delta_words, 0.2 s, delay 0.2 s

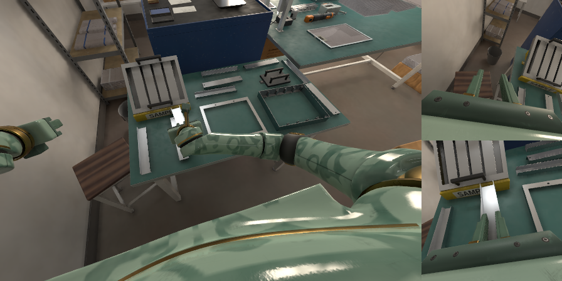R -114 486 364, -30 61 74, 93 0 37, 16. L -450 339 248, -37 59 72, 89 0 45, 36. Base. Head -17 59. Camera 565, 0 86 52, 100 0 0

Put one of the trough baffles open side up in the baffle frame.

R right 95 down 2 away 32 tipnear 1 cw 2 open 3 L right 0 tipaway 0 B500500500
